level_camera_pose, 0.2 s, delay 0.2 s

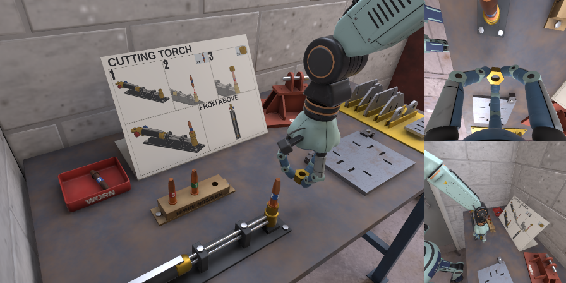R 199 405 456, 0 100 0, -17 -1 99, 22, tips 0 -19 146, 17 10 146, -17 9 146. Base. Camera 497, 1 58 82, 100 -2 0
R550601364500600500483499599022t500500500i500500500m500500500 B500500500

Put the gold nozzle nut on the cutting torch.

R550592364500600500426500568008t500509496i488492494m511494495
